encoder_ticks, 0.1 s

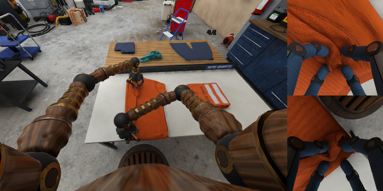R joints 14 58 -109 127 53 -95 27, 300 93 31, 0 0 -100, 0 100 0, 42, tips 0 -32 179, 32 0 179, 0 30 179, -31 0 179. L joints 13 71 -91 62 73 -80 -39, 791 9 31, 0 0 -100, 0 100 0, 43, tips 0 31 179, 31 0 179, 0 -32 179, -32 0 179. Torso joints 392. Base. Head -5 55. Camera 110 -6 805, 57 -5 -82, -9 -100 0
2203,2710,806,3489,2656,963,2353,42,0,-32,179,32,0,179,0,30,179,-31,0,179,2197,2851,1011,2758,2876,1136,1606,43,0,31,179,31,0,179,0,-32,179,-32,0,179,392,0,0,2048,1992,2673

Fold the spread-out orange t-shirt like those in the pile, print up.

2202,2710,805,3488,2656,964,2353,35,0,-27,177,26,0,176,0,24,176,-25,0,176,2197,2851,1011,2758,2876,1136,1606,37,0,27,177,26,0,176,0,-26,177,-26,0,177,392,0,0,2048,1990,2673
